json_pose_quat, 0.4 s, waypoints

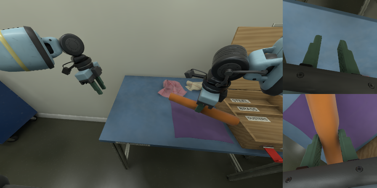R 493 -216 142, 15 -9 -98, 87 -46 18, 30. L 553 238 153, -1 -26 -97, 100 -1 0, 30. Base. Head 5 42. Camera 207 8 451, 74 7 -67, 9 -100 0
{"right": {"position": [0.493, -0.216, 0.142], "rotation": [0.080, 0.855, 0.511, 0.042], "gripper": 0.030}, "left": {"position": [0.553, 0.238, 0.153], "rotation": [0.092, 0.706, 0.696, -0.094], "gripper": 0.030}, "base": [0.000, 0.000, 0.000], "head": [0.089, 0.732]}

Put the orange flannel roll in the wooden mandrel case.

{"right": {"position": [0.493, -0.216, 0.144], "gripper": 0.021}, "base": [-0.001, -0.014, 0.012], "head": [0.086, 0.731]}
